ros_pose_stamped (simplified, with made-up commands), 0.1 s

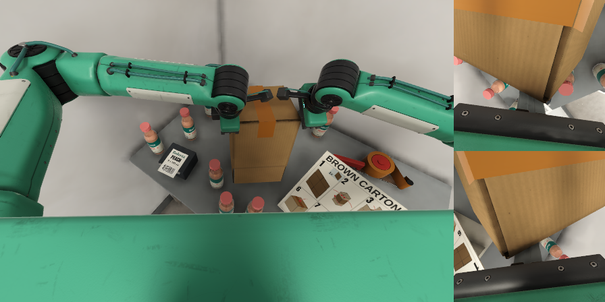R 511 -231 315, 34 2 -94, 94 4 34, 0. L 495 -13 317, 33 1 -95, -94 -3 -33, 0. Base. Head -1 59. Camera 124 -3 783, 51 -1 -86, -2 -100 0
right_pose: {position: {x: 0.5108, y: -0.2309, z: 0.3153}, orientation: {x: 0.682, y: 0.711, z: 0.123, w: 0.117}}
right_gripper: {position: 0.0000}
left_pose: {position: {x: 0.4953, y: -0.0134, z: 0.3165}, orientation: {x: -0.710, y: 0.685, z: -0.117, w: 0.117}}
left_gripper: {position: 0.0000}
base: {forward: 0.0000, left: 0.0000, turn_left: 0.000}
head: {pan: -0.018, tilt: 1.035}

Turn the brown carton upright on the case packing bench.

right_pose: {position: {x: 0.5099, y: -0.2261, z: 0.3163}, orientation: {x: 0.679, y: 0.714, z: 0.123, w: 0.115}}
left_pose: {position: {x: 0.4952, y: -0.0175, z: 0.3178}, orientation: {x: -0.710, y: 0.684, z: -0.119, w: 0.114}}
